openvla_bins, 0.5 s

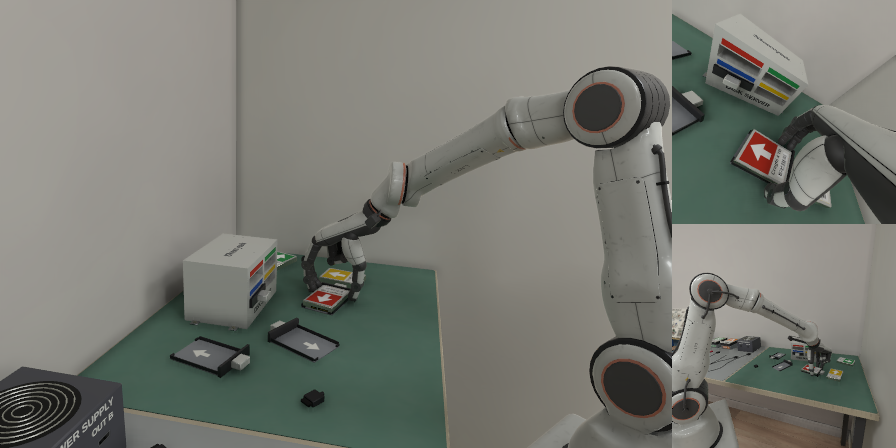R -6 144 1071, -6 96 29, -88 -19 43, 76, tips 21 17 177, 34 115 178, 9 115 178, -15 60 81, -31 58 74. Base. Camera 1251, 6 -96 -27

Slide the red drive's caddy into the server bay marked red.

138 125 149 127 146 134 167 128 126 128 128 130 128 128 130 128 128 127 136 129 126 133 128 128 128
